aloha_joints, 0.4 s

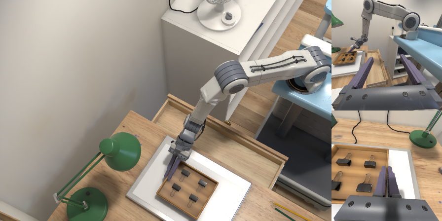R joints 39 68 94 129 39 18, 818 -462 174, 79 0 -62, 0 -100 0, 5. L joints 22 39 129 51 87 17, 521 78 412, -27 -95 -18, -96 25 13, 80. Torso joints 754. Camera 1153 -173 1630, -35 -28 -89, -54 84 -5
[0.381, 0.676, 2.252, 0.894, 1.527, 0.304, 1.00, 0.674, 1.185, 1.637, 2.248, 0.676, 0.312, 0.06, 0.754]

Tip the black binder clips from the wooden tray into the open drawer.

[0.382, 0.675, 2.252, 0.894, 1.526, 0.304, 1.00, 0.686, 1.167, 1.661, 2.226, 0.689, 0.302, 0.00, 0.754]
